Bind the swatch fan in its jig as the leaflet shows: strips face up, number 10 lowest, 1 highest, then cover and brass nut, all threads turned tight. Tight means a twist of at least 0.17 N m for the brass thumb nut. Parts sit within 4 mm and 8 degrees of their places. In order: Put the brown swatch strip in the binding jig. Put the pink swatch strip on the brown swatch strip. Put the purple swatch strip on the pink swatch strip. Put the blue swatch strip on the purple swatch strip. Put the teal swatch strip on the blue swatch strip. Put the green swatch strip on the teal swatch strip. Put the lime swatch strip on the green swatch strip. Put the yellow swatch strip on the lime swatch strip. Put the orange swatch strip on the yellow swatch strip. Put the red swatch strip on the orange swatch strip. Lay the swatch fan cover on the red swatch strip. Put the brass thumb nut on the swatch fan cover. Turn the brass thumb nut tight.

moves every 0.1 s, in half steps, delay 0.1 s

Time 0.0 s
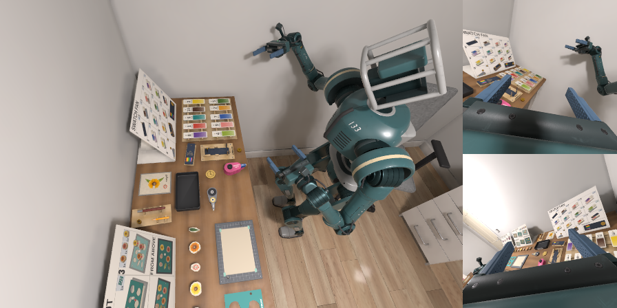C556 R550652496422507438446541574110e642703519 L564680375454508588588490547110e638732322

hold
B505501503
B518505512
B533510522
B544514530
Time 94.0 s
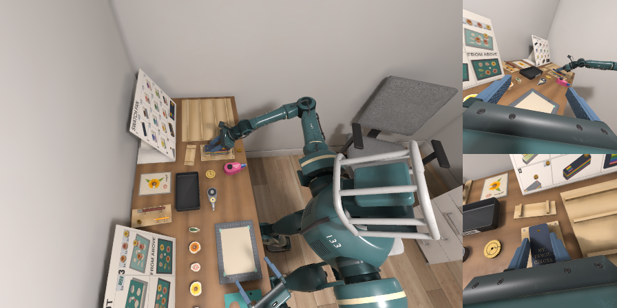C556 R493741419429569489486500599041e603681441 L533706273444508582582490557110e613758229

R500504500
R500502500
hold
hold
R500500500502500499510
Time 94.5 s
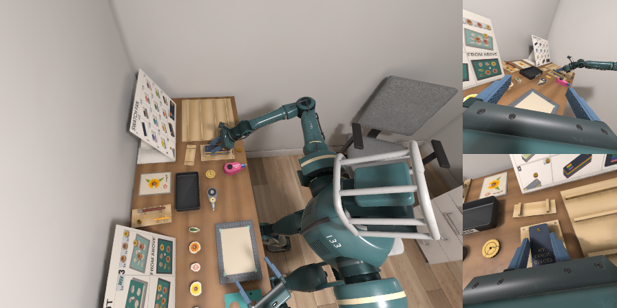C556 R493742419428569489486500599041e603681441 L533706273444508582582490557110e613758229

hold
R499500498500500500500
R500500500
R500496500
R500486500
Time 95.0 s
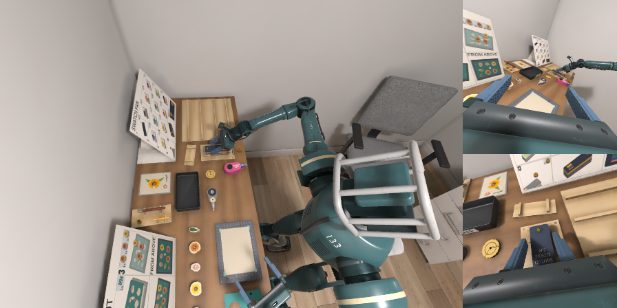C556 R493742419429569490486500599051e603681441 L533706273444508582582490557110e613758229

R509472501
R525462504
R552468509504498488495
R583490510511494471500
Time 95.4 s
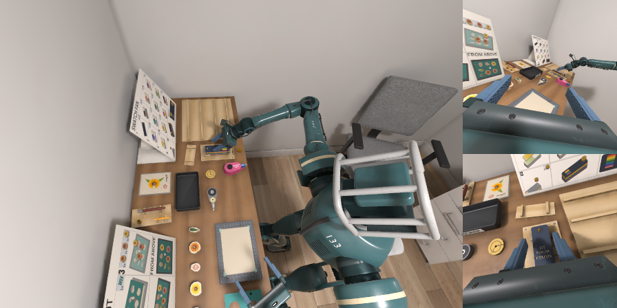C556 R497736420429570490486500599050e606680441 L533706273444508582582490557110e613758229

R605510513517488453493e545488494
R614520516519484440500e524492496
R605526515518482434497
R591534511518482432500
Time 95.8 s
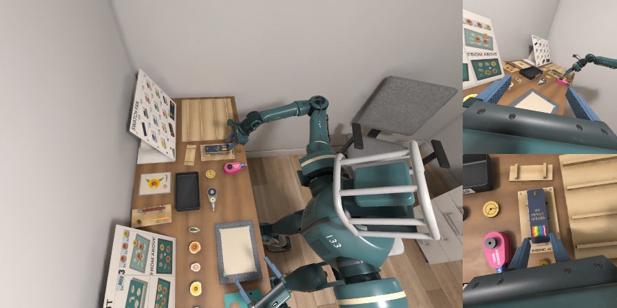C556 R518737422458591494476495597036e615677440 L533706273444507582582490557110e613758229

R569532509514484439500
R548526508510486452500
R527516505505490468500
R509506501503496486500
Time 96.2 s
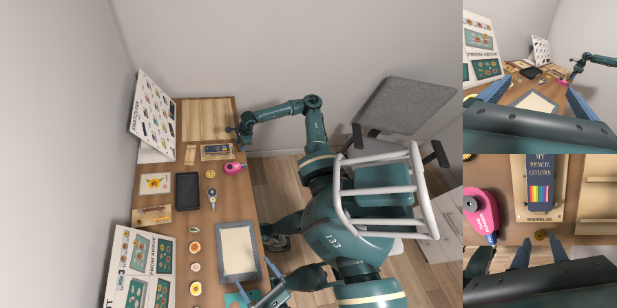C556 R531743424496600499463499593036e608676441 L533706273443508582582490557110e612758229

hold
R500500500
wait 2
R500510500
R497520499
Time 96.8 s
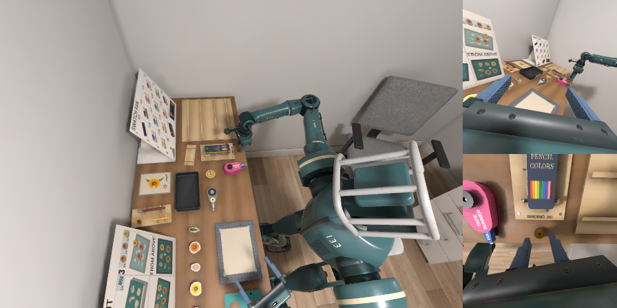C556 R532743424499600500463500593036e605677441 L533706273444508582582490557110e612758229

R497530499
R497532499
R499528498
R499522498
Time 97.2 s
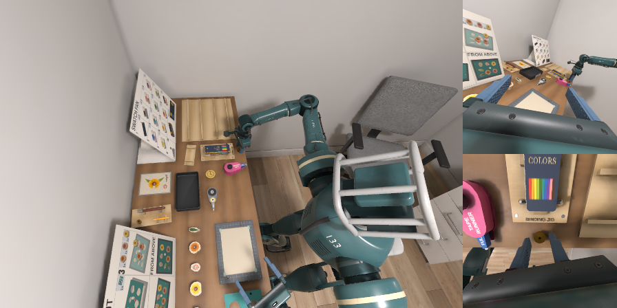C556 R532749424499600500463500593036e604677441 L533706273444508582582490557110e612758229

hold
hold
hold
R500500500500500500478
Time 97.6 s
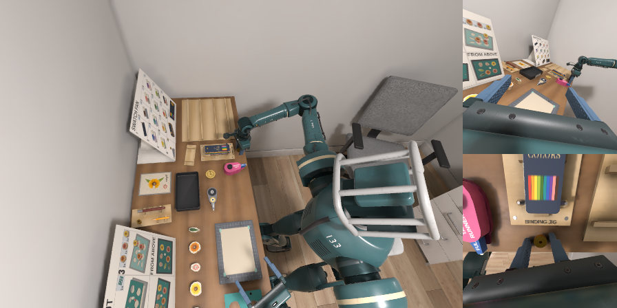C556 R532751423499600500463500593036e603677441 L533706273444508582582490557110e612758229

hold
hold
hold
hold
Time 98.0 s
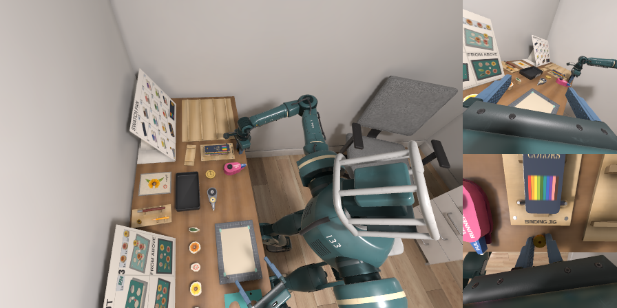C556 R532751423499600500463500593023e603677441 L533706273444508582582490557110e612758229

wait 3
R500488500
R500474500
R501452502
R498436501
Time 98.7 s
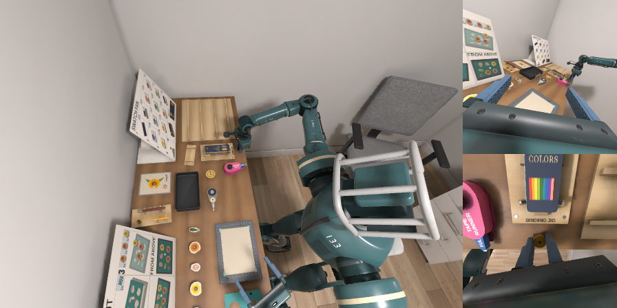C556 R532748423499600500463500593023e604677441 L533706273444508582582490557110e612758229

R487440498499498498500
R473454495499494498500
R459476494500482500500
R456490495502464499500
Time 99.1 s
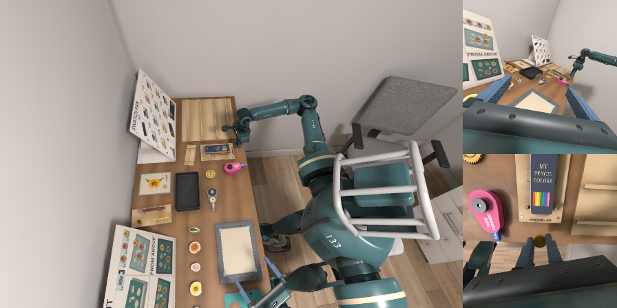C556 R528736423500600500459500591023e602677441 L533706273444508582582490557110e612758229

R454500496502442499500
R451500494502422499500
R453500494502408499500
R453500494502398499500
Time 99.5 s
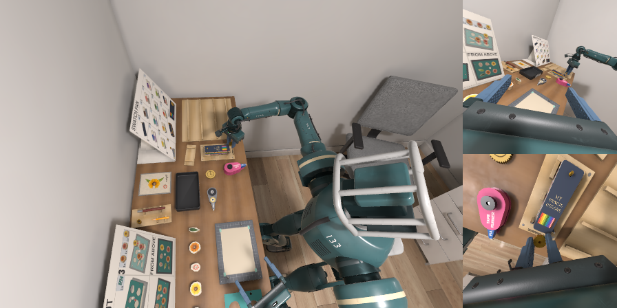C556 R518736422500600500423500564023e592681441 L533706273443508582582490557110e612758229

R453502494502394499500
R453500494502394499500
R454500496502394499500e458510490
R454500496502392499500e456506490
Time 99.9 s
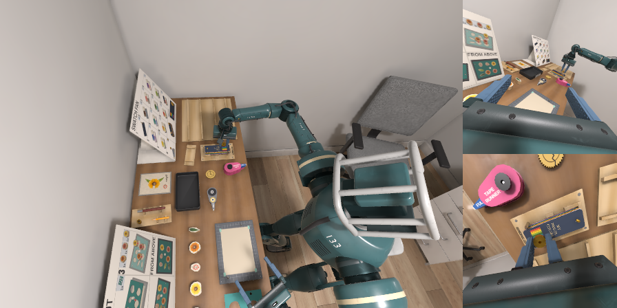C556 R508736421500600500400500493023e582685439 L533706273443508582582490557110e612758229

R453500494502392499500
R451498494502394499500
R453500494502396499500
R453500494502398499500
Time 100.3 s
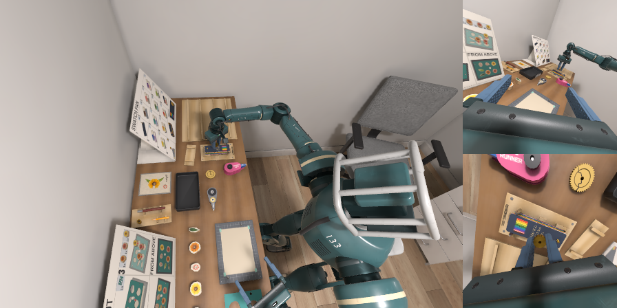C556 R498736420500600500434500425023e573687436 L533706273444508582582490557110e613758229

R454500496503410501500
R454498496500426500500
R462500495500448500500
R471500496502468499500
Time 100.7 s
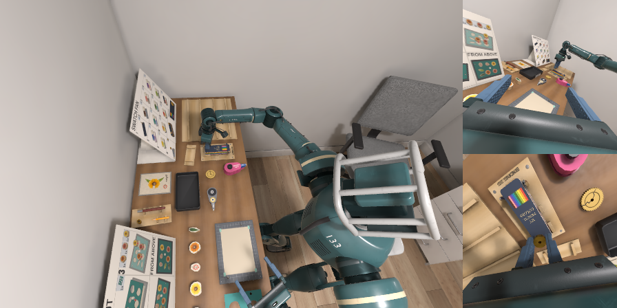C556 R488736419500600499488499401023e564689431 L533706273443508582582490557110e613758229

R484500497503484501500
hold
hold
hold
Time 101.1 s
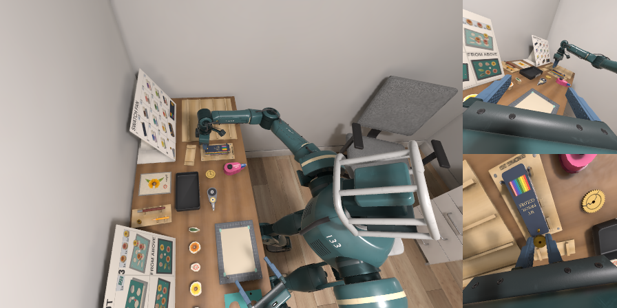C556 R486737418500600501499501400023e560689429 L533706273444508582582490557110e613758229

R506506500497502499500
R513510500497502497500
R513514502
R511514500
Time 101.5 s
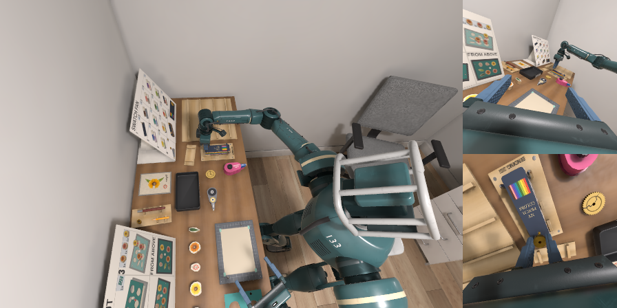C556 R487738418501600499498499400023e561689430 L533706273444508582582490557110e613758229

hold
hold
hold
R500502500
R500506500
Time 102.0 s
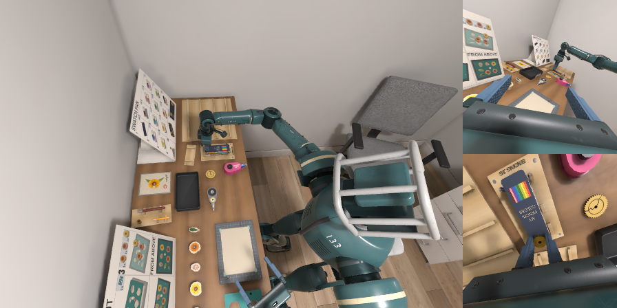C556 R488739418501600499498499400023e562690431 L533706273444508582582490557110e613758229

R500510500
R500510500
R500510500
R500510500
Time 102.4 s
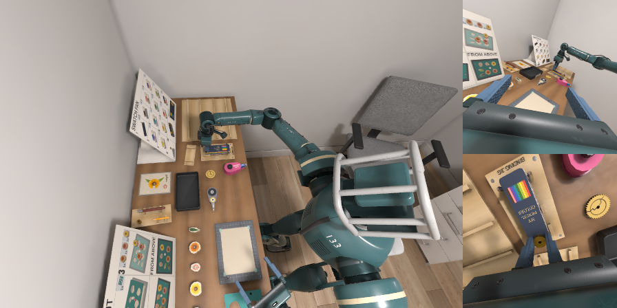C556 R488741418501600499498499400023e562690431 L533706273444508582582490557110e613758229

R500500500
hold
hold
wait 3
R500500500499528498500
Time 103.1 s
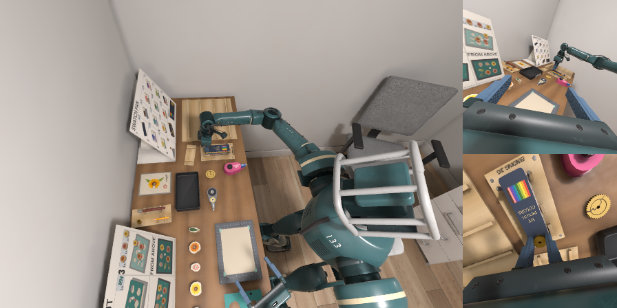C556 R488741418501600499498499400023e562690431 L533706273444508582582490557110e613758229

R500500500499562498500
R500500500500592500500
R500500500500610500500
R500500500500618500500
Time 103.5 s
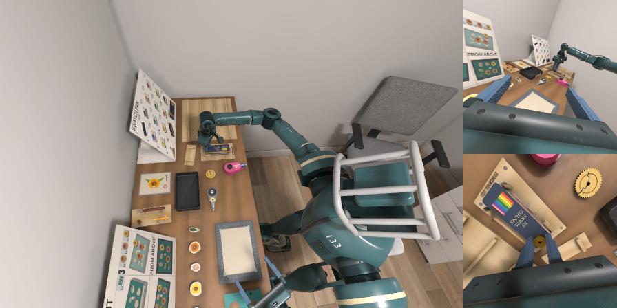C556 R488741418501600499451500413023e562690430 L533706273444508582582490557110e613758229

R500500500499620498500
R500500500499622498500
R500500500500622500500
R500500500500622500500
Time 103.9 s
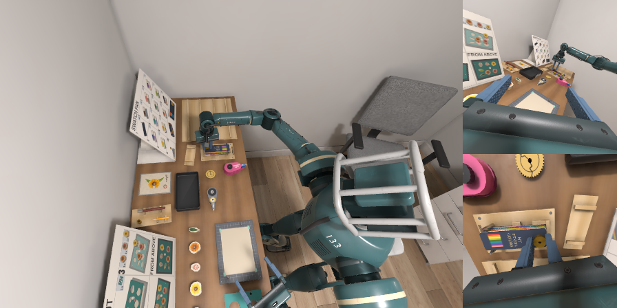C556 R488741418501600499402501482023e562691430 L533706273444508582582490557110e613758229

R500500500498622501500
R500500500498622501500
R500500500499622498500e500496500
R500500500499622498500
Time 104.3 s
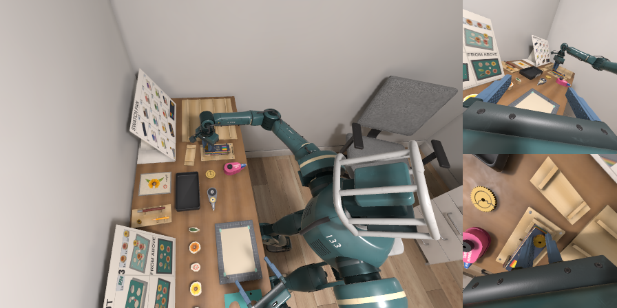C556 R488741418501600499424502565023e562692430 L533706273444508582582490557110e613758229

R500500500500620500500
R500500500500622500500
R499500498500622500500
R500500500500622500500
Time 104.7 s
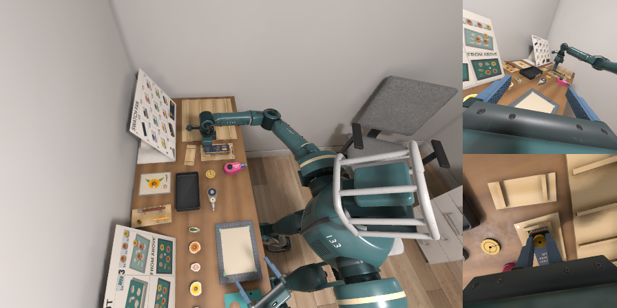C556 R488741418502600499501501600023e562691430 L533706273444508582582490557110e613758229

R500500500500622500500
R500500500498622501500
R500500500498622501500
R500500500500622500500
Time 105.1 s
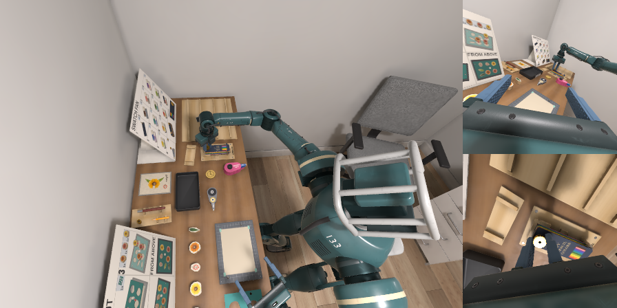C556 R488741418501600498578500562023e562692430 L533706273444508582582490557110e613758229

R500502500500622500500e498496501
R500500500500620500500
R500500500499622503500
R500500500498622501500
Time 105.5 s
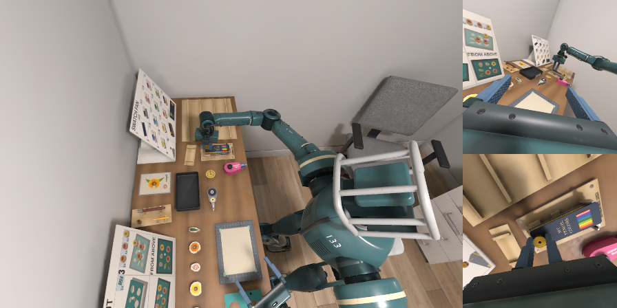C556 R488742418501600499598499480023e562692430 L533706273444508582582490557110e613758229

R500500500500620500500
R500500500500602500500
R500500500500580500511
R500500500499546498500
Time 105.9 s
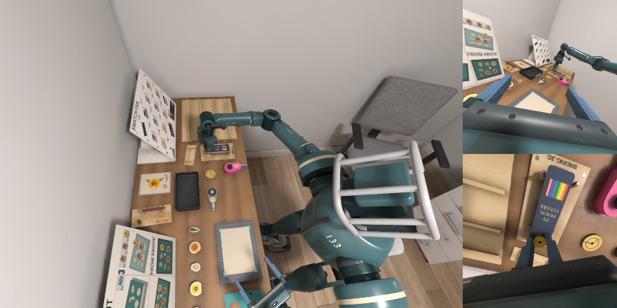C556 R488742418501600499554499416023e562693430 L533706273444508582582490557110e613758229

hold
R500500500500502500500
hold
hold
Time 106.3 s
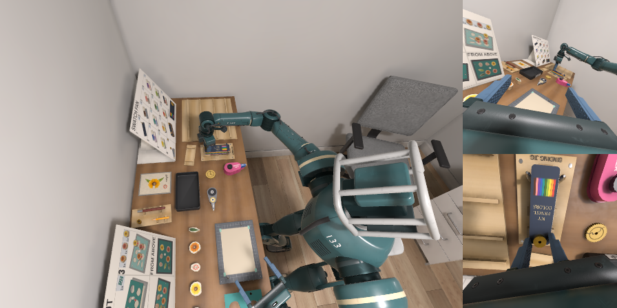C556 R488742418501600499543498410034e562693430 L533706273444508582582490557110e613758229

R500500500500470500500
R500500500500438500500
R500500500500408500500
R500500500500390500500
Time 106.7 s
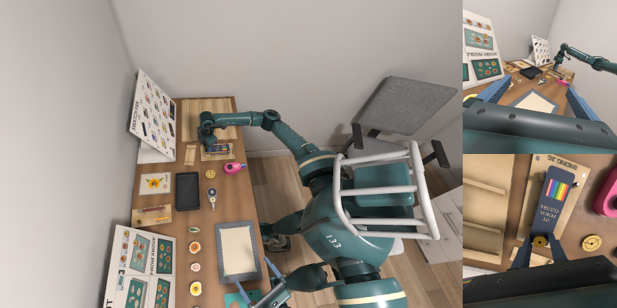C556 R488742418501600499567498426034e562693430 L533706273444508582582490557110e613758229

R500500500500380500500
R500500500500378500500
R500500500501378502500
R500500500501378502500e501494502
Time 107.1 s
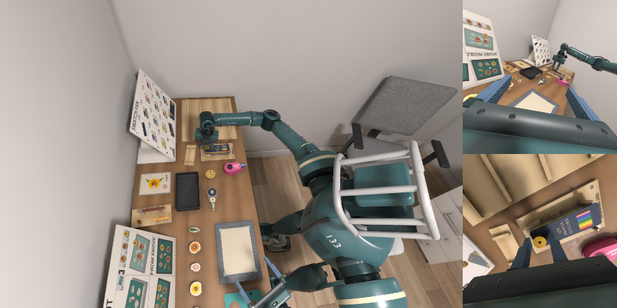C556 R488742418501600499600499503034e562693430 L533706273444508582582490557110e613758229

R500500500500378500500
R498500501500378500500
R500500500500378500500
R500500500501378502500
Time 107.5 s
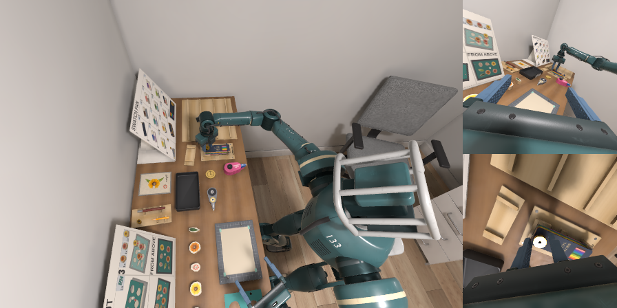C556 R488742418501600498561500579034e562692430 L533706273444508582582490557110e613758229

R500500500501378502500
R500500500500378500500
R500500500500378500500
R500500500500378500500
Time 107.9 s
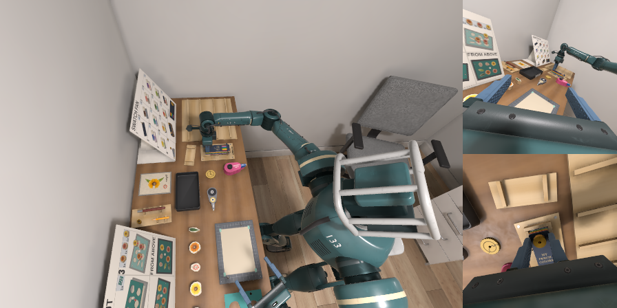C556 R488742418501600498478502597034e562692430 L533706273444508582582490557110e613758229

R500500500501378502500
R500500500501376502500
R500500500500378500500e503494501
R500500500500378500500
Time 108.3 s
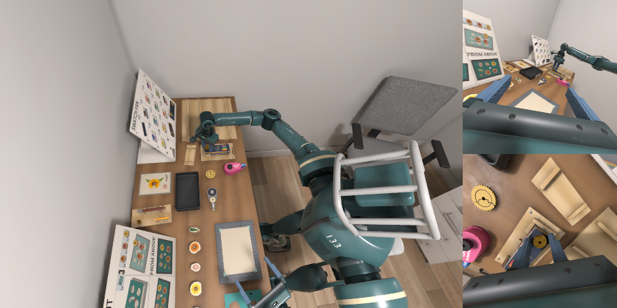C556 R488742418501600498410501544034e562692430 L533706273444508582582490557110e613758229

R500500500500378500500
R500500500501378502500
R500500500501378502500
R500500500500378500500
